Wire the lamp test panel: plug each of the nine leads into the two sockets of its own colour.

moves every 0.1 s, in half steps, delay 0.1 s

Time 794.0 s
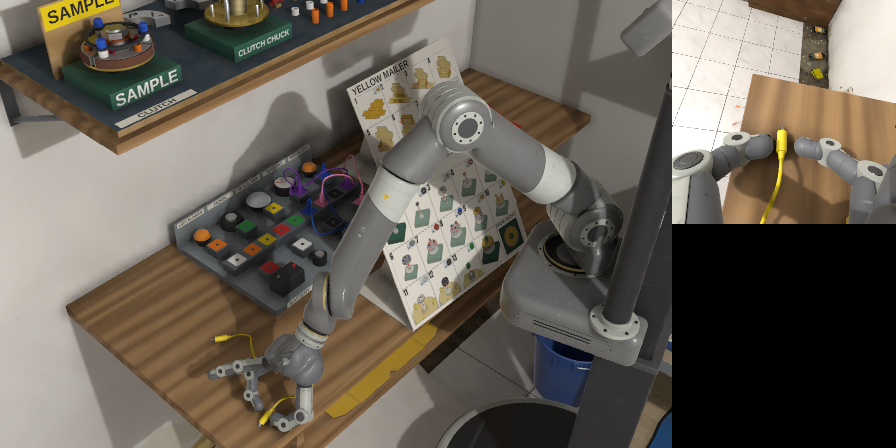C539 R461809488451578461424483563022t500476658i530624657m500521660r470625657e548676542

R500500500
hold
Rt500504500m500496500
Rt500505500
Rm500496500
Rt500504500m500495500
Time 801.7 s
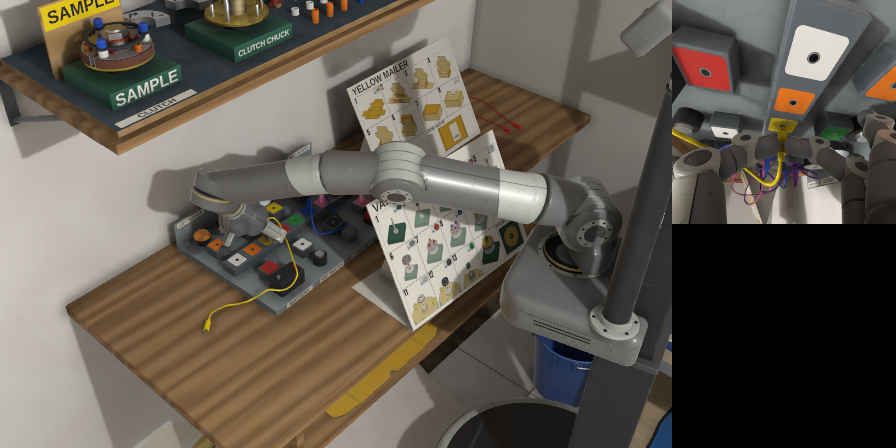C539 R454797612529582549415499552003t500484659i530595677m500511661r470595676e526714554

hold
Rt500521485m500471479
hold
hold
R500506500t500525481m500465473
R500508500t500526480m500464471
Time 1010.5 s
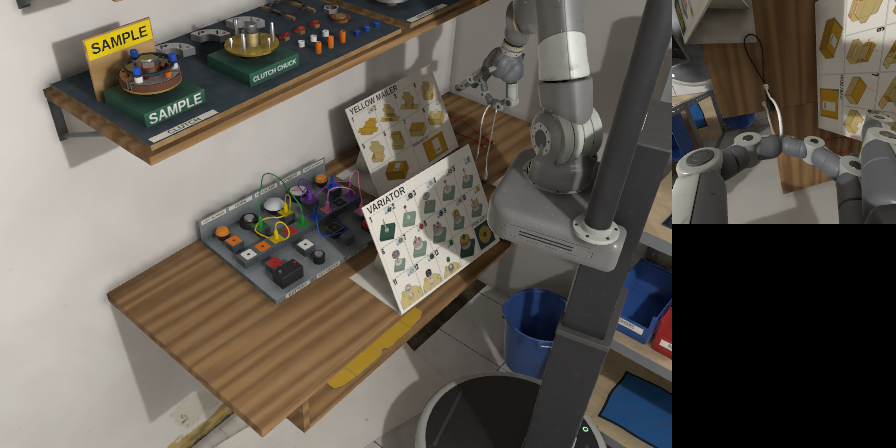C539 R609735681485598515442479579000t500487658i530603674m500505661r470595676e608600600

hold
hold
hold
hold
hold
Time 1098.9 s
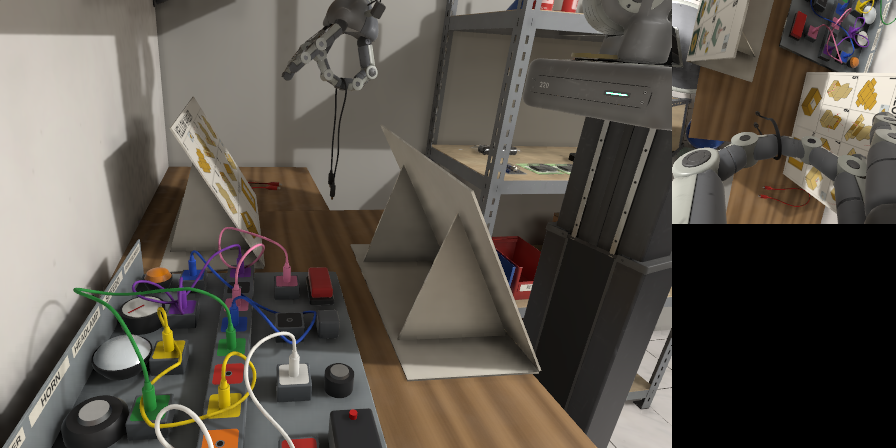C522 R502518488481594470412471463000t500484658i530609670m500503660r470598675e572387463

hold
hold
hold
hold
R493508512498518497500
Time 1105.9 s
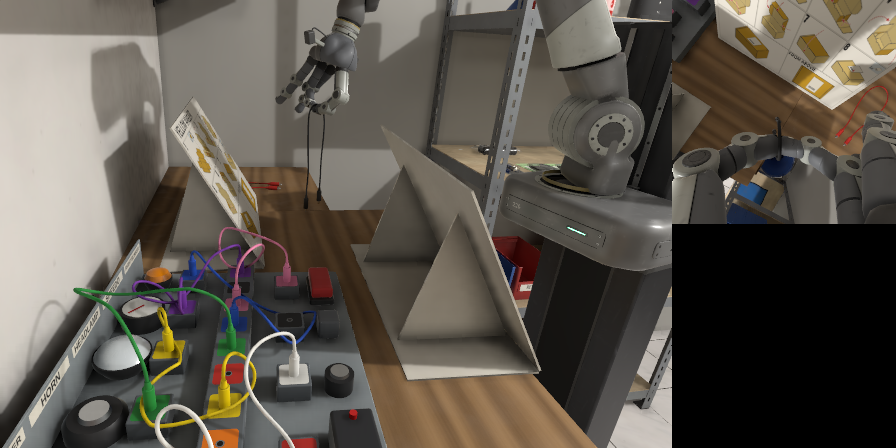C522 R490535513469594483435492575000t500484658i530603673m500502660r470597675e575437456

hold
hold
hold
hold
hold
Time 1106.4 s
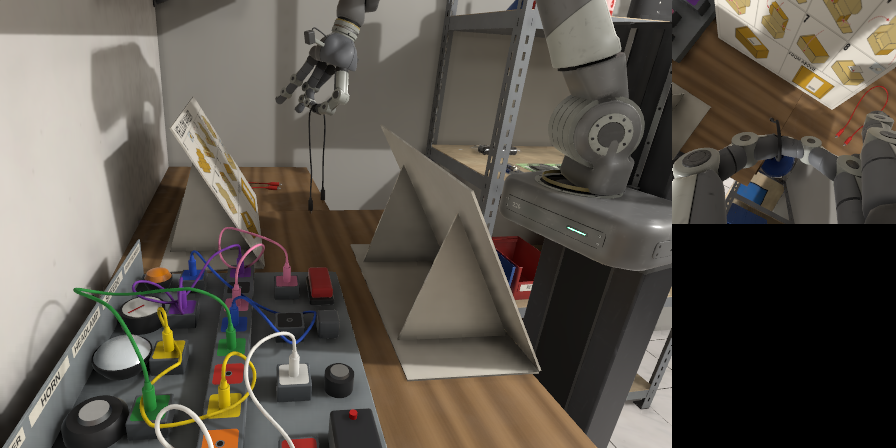C522 R490535513469594483435492575000t500484658i530603673m500502660r470597675e575437456

hold
hold
hold
hold
hold
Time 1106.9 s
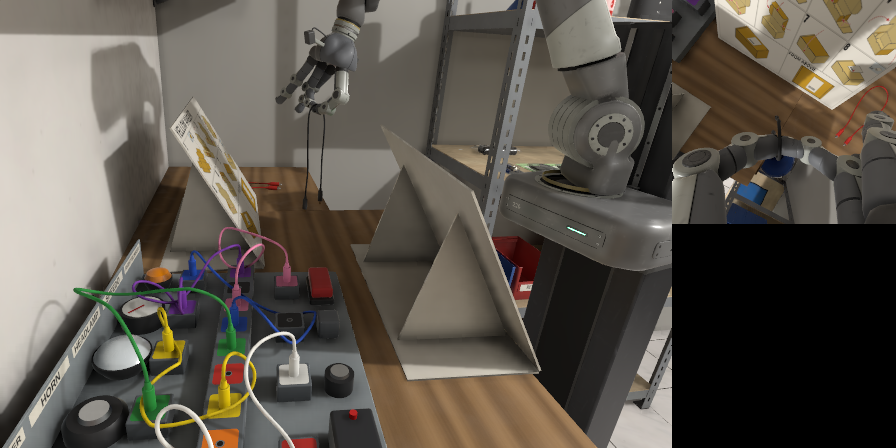C522 R490535513469594483435492575000t500484658i530603673m500502660r470597675e575437456

hold
hold
R500516493503502501500
R500532483504506499500
R500540471504506499500
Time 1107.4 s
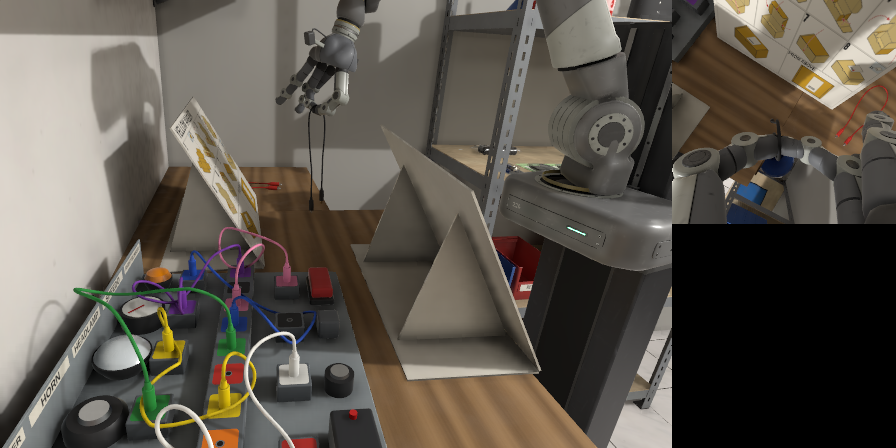C522 R490537512469594485436491576000t500484658i530603673m500502660r470597675e575437455

R500546464504504499500
R501546458505504497500
R501544456504502495500i500506496
R502540453504500495500
R502540450505500494500
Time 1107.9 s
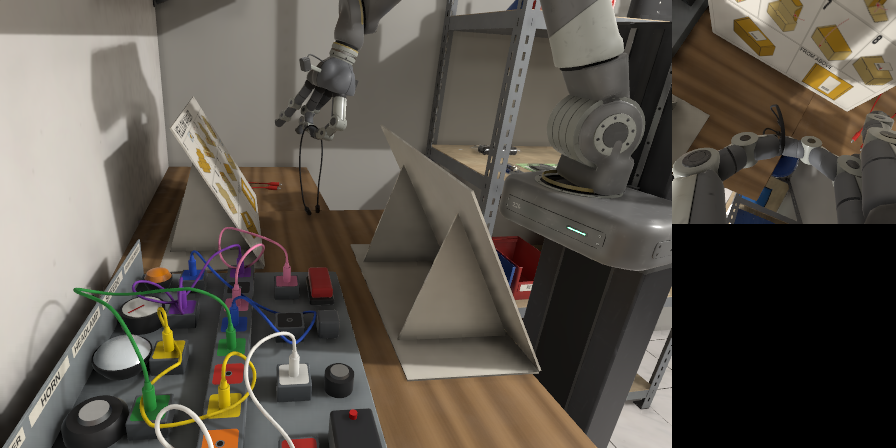C522 R490549503470595489438489578000t500484658i530603673m500502660r470597675e576437451

R502538450505502494500
R502538450505502494500
R501538451505500494500t500504498m500494496r500499500
R501540451504500492500i500504498m500493495r500499501
R502540450504500492500t500505497m500491494r500498501
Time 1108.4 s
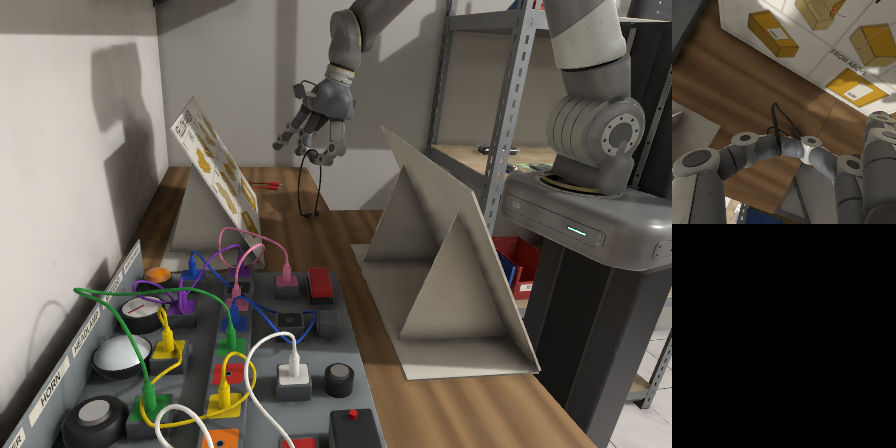C522 R491561488476597495438489578000t500484658i530605672m500502660r470597675e573438443

R502538450505500494500t500506497i500503498
R502536450507502493500t500507496i500500499m500490493
R502538450506502491500i500498501m500489493
R501540448504500492500t500506497i500497502m500490494
R501538451505500494500t500505498i500494503m500491495r500499500
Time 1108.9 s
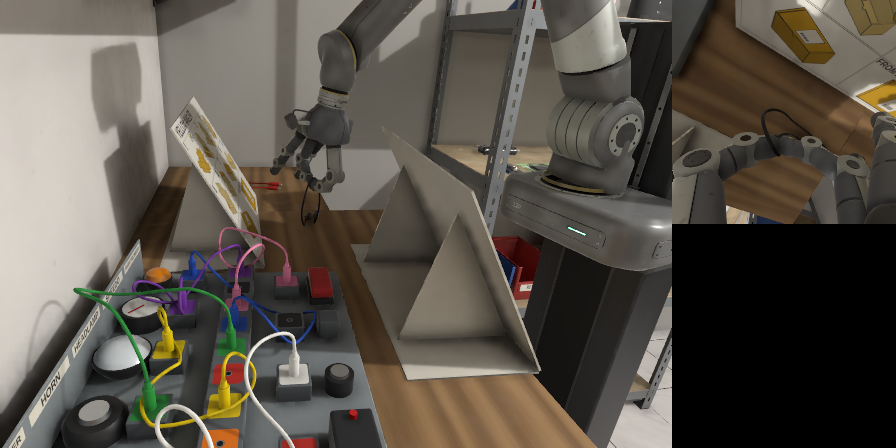C522 R492572474484599500438490578000t500485657i530606671m500502660r470595676e569441434

R502536450505502494500t500503499i500495503m500495497
R501536448505502494500i500498501r500501500
R501536448504500495500i500498501
R502534450504500495500t500504498m500493496r500501500
R501532456505500494500t500505497m500492495
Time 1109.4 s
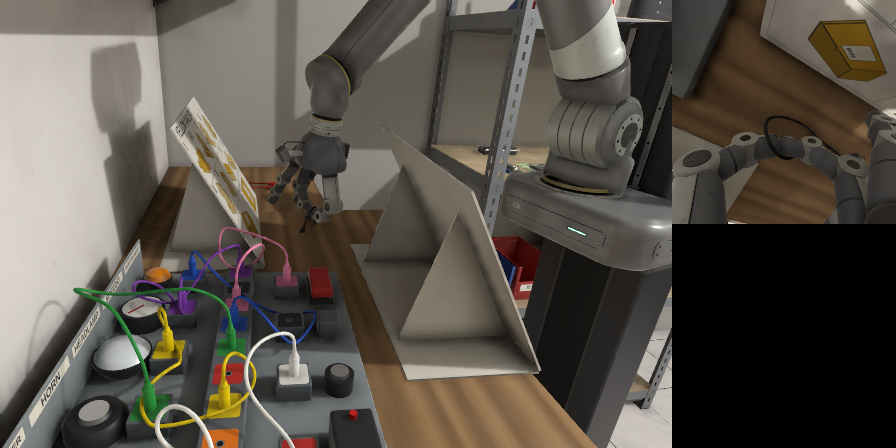C522 R493582460490599505438489578000t500484658i530601674m500503660r470596676e565446424

R500528461505500494500i500498501m500491494r500499500
R500518478t500506497m500490494
Rt500507497m500489493
Ri500499500
Ri500499500m500489493
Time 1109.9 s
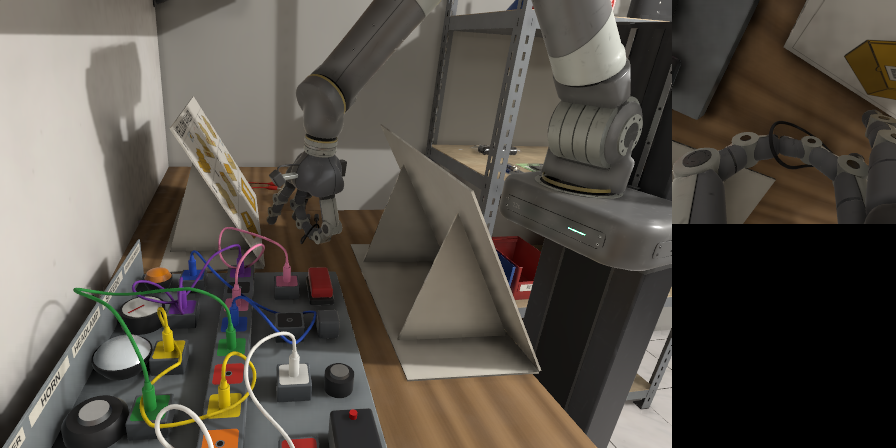C522 R493587453493599509438489578000t500485657i530599675m500502660r470595676e563449419

Ri500498500
Rt500506497
R500502500t500499500i500506497m500500498r500508496
R500506500t500486503i500516491m500519503r500517491
R500508500t500477505i500522487m500533505r500525485
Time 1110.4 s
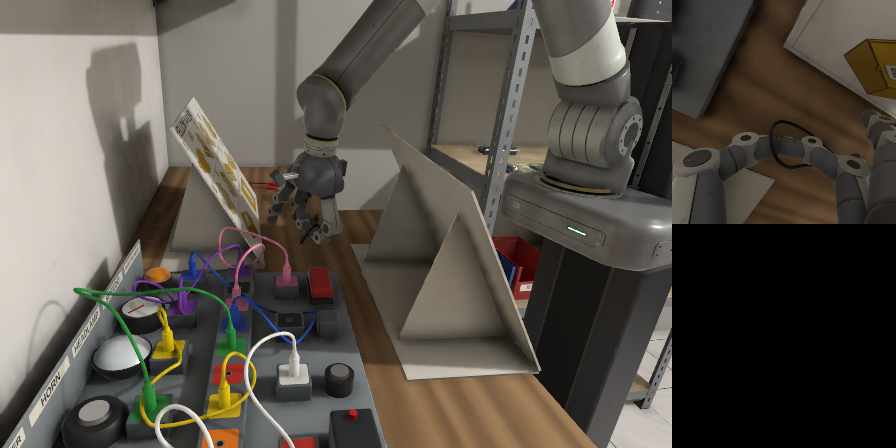C522 R493588453493599508438489578000t500483658i530603672m500506660r470601673e562449419

R500508500t500478505i500519487m500532505r500517489
R500508500i500514489r500515488
R500508500r500508493
R500508500
R502508499t500498500
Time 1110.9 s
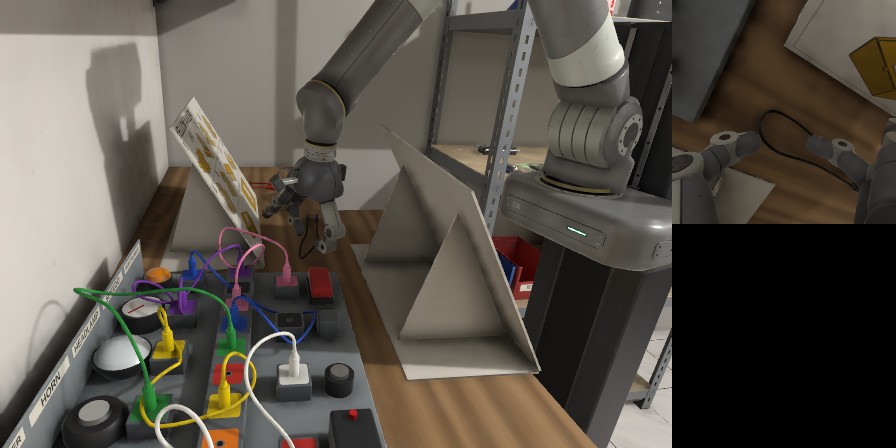C522 R493590453493599508438489578052t500461662i530620661m500537665r470624657e561450419

R502506499i500505496
R501504502
hold
hold
hold
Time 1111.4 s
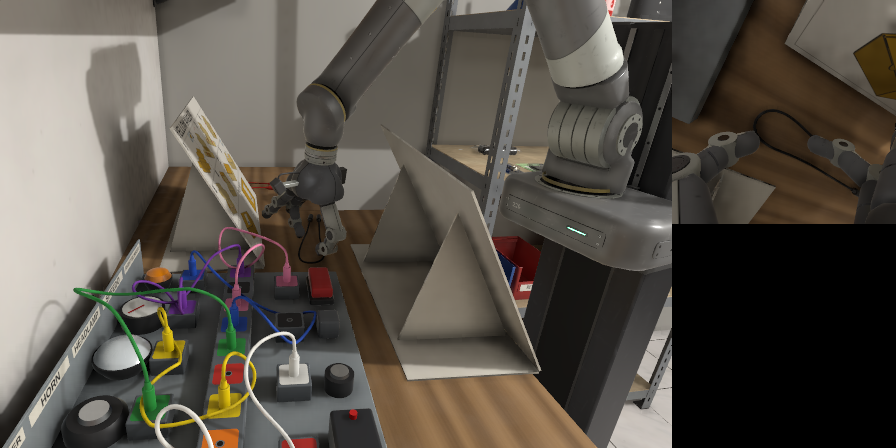C522 R493591453493599508438489578053t500460663i530625657m500537665r470624657e560451419

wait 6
R501482502t500509495m500492495
R502460506499502498500t500501499i500499500m500499499e522486497
R505442518499508498500t500503499i500497503m500495499r500497503
R507434532499514498500t500504498i500500499m500498498r500501500
R507438549498524497500t500508497i500501499m500496497
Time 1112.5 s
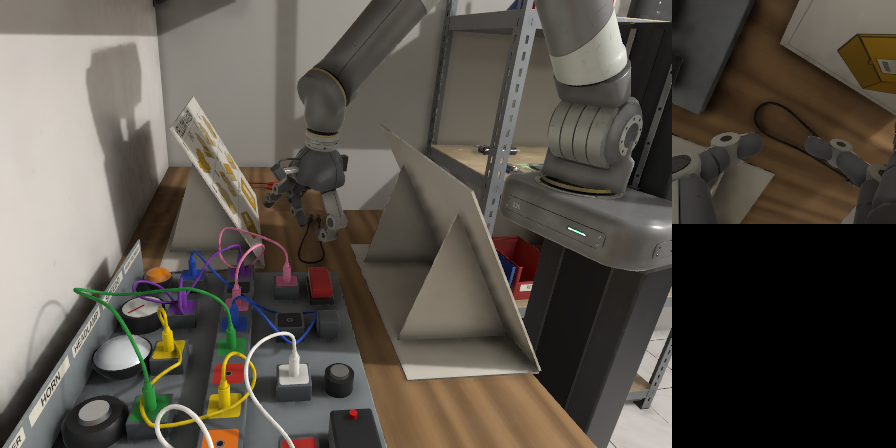C522 R494581456494599508441490580046t500464661i530624658m500533663r470624658e567446420

R504448560498536497500t500498501m500501500r500501499
R503460561496540498500t500502498i500499500m500495497r500497502
R504470555497540499500t500503499i500504497m500497499r500500499
R503480547498540501500t500508497i500502498m500492496r500499500
R500488536501538502500t500509498i500499500m500491497r500499501
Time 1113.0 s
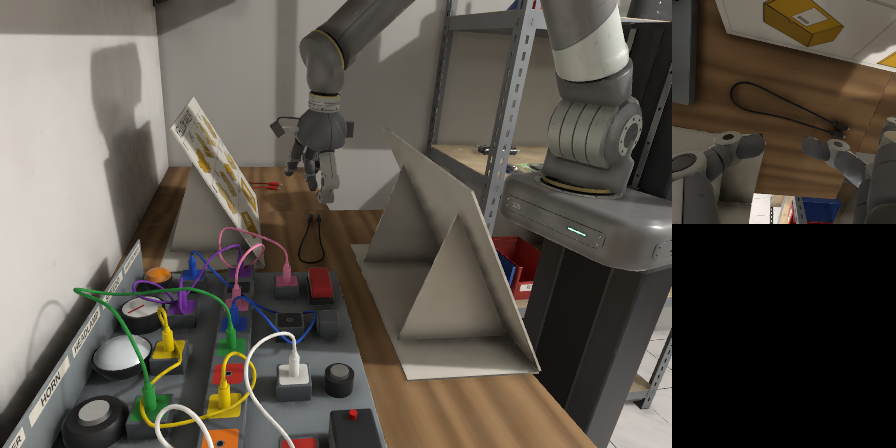C522 R495570470497600507469493595037t500468658i530619662m500529659r470620661e567445423

R500492529502538503500t500508497i500494504m500490496r500496503
R501494523501540504500t500506498i500493505r500494504
R501494523501540504500t500496502i500512490m500505503r500506495
R501496523501540504500r500510491
R500498522501540504500i500515488
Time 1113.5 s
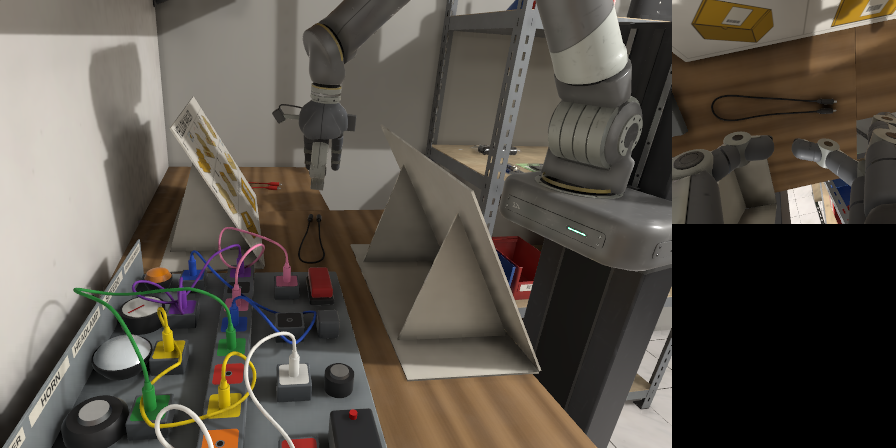C522 R495567479497600508511492599022t500476656i530614666m500521657r470617663e564447421

R500498522501538504500i500505496
R500498522501538504500i500501499r500503497
R500498522502536503500r500503497
R500498510502522503500r500503497
R499500503
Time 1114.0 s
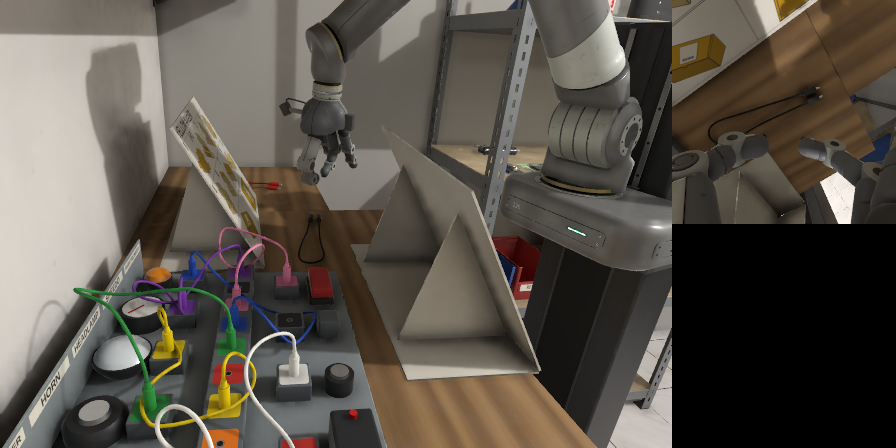C522 R495567485496599510544493590031t500471658i530624658m500526660r470619662e561450418

R501500502500500500500r500506495
hold
hold
R496478498506498501500t500505500m500496500
R492458498512494504500t500502499i500499500m500498499r500501499
